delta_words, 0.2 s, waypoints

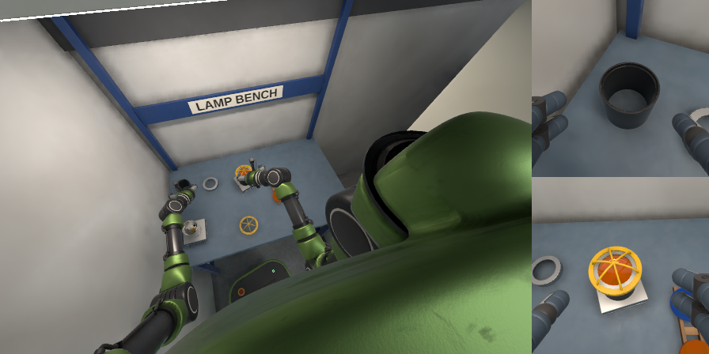R -77 720 472, -27 69 67, 93 0 38, 92, tips 0 -55 145, 12 54 146, -12 54 146. L -439 836 432, -50 65 57, 79 7 61, 94, tips 0 56 145, 12 -55 147, -12 -55 146. Base. Camera 953, 0 85 53, 100 0 0

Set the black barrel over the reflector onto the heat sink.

R away 1 open 1t500500500i500500500m500500500 L left 28 down 4 away 42 tipaway 2 ccw 3 tipright 3 open 1t500501500i500499500m500500500 B500500500
